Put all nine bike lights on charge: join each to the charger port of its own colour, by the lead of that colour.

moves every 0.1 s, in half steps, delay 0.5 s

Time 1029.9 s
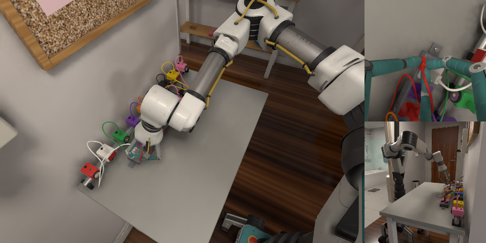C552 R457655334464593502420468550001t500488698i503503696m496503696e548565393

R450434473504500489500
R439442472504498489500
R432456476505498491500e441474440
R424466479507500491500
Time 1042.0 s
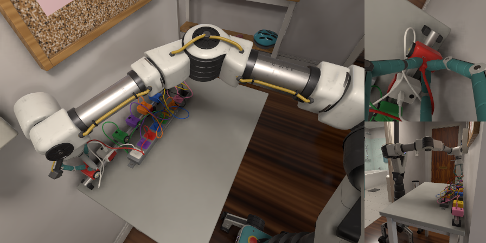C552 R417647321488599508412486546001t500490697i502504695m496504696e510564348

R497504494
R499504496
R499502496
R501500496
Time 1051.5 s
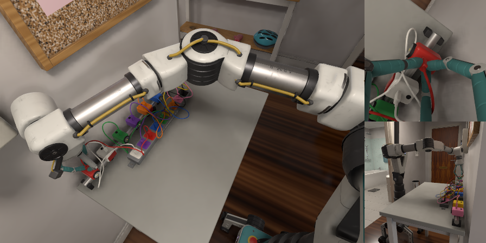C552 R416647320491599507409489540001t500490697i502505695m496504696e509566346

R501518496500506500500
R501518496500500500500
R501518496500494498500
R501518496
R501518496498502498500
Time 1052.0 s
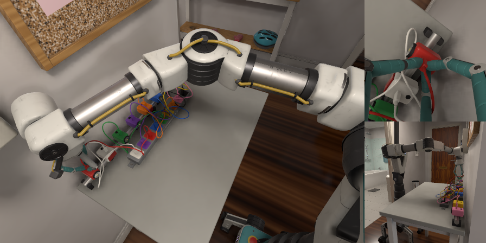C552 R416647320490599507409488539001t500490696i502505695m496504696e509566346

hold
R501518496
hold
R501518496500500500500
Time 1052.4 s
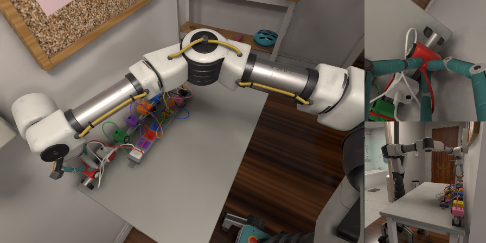C552 R416648320490599508409488539001t500490696i502505695m496504696e509566346

Re498504498
hold
hold
hold
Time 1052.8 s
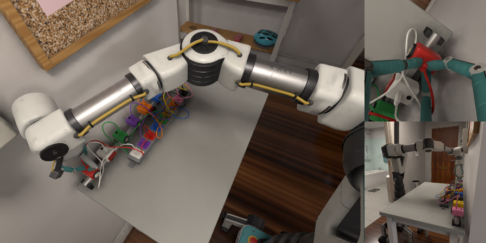C552 R416648320491599507409488541001t500490696i502505695m496504696e509566346

R501520496500504498500
R501522496500508498500
R501524496500510498500
R501520494
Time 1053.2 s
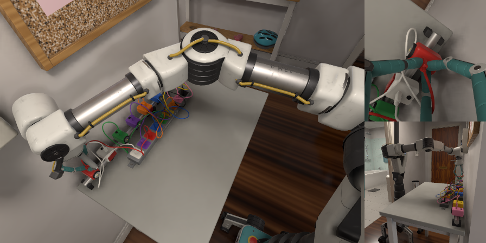C552 R416648320490599508409488541001t500490696i502505695m496504696e509565346

R501524494498500500500
R501526494498494498500
R501526494498496498500
R501528494500500498500t500538481
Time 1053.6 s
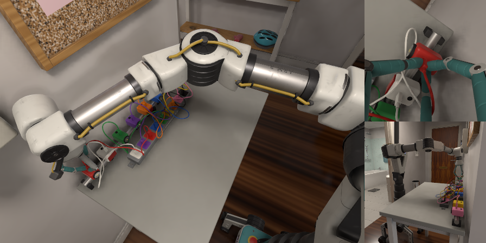C552 R416649320491599508411488543001t500490696i502505695m496504696e509566346

hold
hold
hold
R499512496t500537482i461473472m542473471
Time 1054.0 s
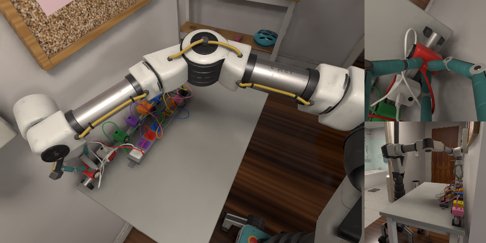C552 R417649320491599507411488543001t500491696i502505695m496505696e509566346

R498500498t500527489i471479482m531479481
R498498498t500508499i494492497m509492496
Rt500494503i511502503m492502503
R501500496t500493503i513503504m490504503
R501498496t500494502i511503503
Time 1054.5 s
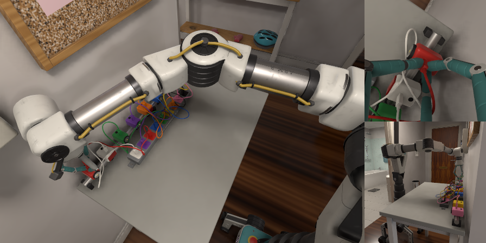C552 R417649320491599508411488544001t500491696i502506695m496505696e509566345

R502488498m494503502
R504478497t500499500
R506466497
R507454495t500501500
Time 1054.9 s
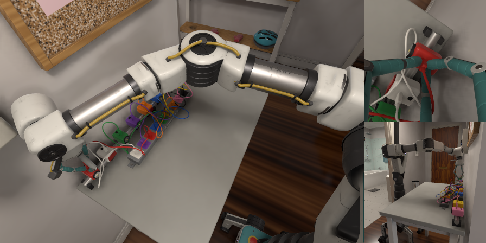C552 R416649320492599507411489544009t500487698i507506697m492506698e509566345

R511440494m499501500e506468501
R515428494e510458503
R528414496500500502500m501500499e519446517
R538410496501500504500
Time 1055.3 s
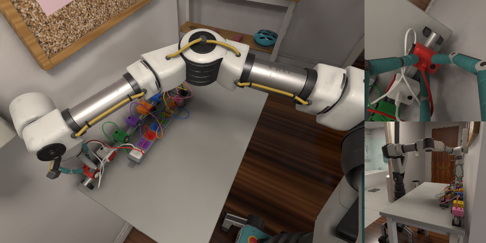C552 R416647320492599507411489544022t500482700i515508699m485509700e509565346

R534434497
R520464497
hold
R499498496
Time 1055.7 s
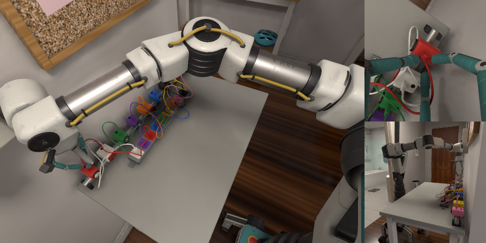C552 R419635320491599508411489544022t500483700i515509699m484509700e511557348

hold
hold
hold
hold
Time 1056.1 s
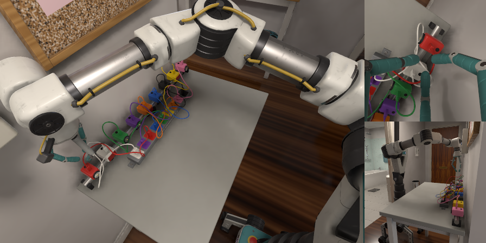C552 R423626320489599508411487544021t500483700i515509699m485509699e515552352

R502500498
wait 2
R520486499t500494500i505503500m495502500
R542472498503500504500t500489500i509506500m491505500
R571458500503502508500t500485500i513508500m487508500
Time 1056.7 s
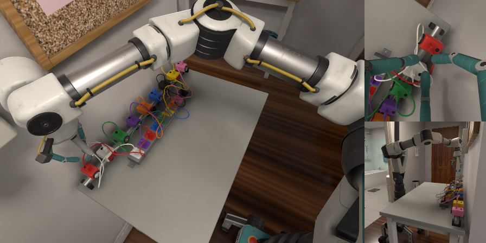C552 R422626320490599508411487544021t500483700i515509699m485509699e515552352

R593454503503502510500t500484500i514508500m486508500e566454575
R610456506504502512500t500484500i515508500m485509500e579450582
R622460508506502513500t500484500i515508500m485508500e588448580
R629468510506502515500t500484500i515508500m485509500
R631474509506502515500t500484500i514508500m486508500
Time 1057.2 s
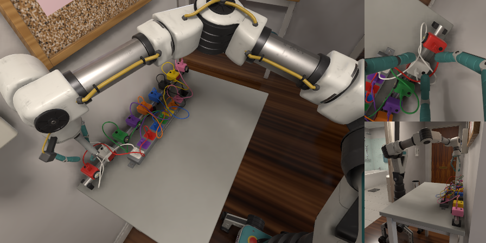C552 R428623320488599509411485544044t500471700i524514700m476514699e519549357

R621482509506502513500
R606488509506502511500
R584492506503502508500
R563494503503502506500
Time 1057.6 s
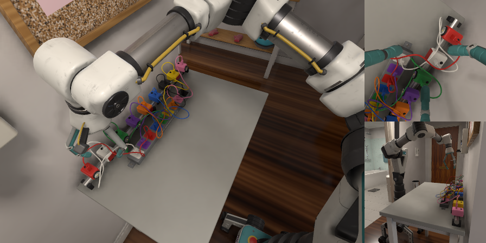C552 R444617322480597511413477544083t500452700i541524700m459524699e529541368

R538496500
hold
hold
hold
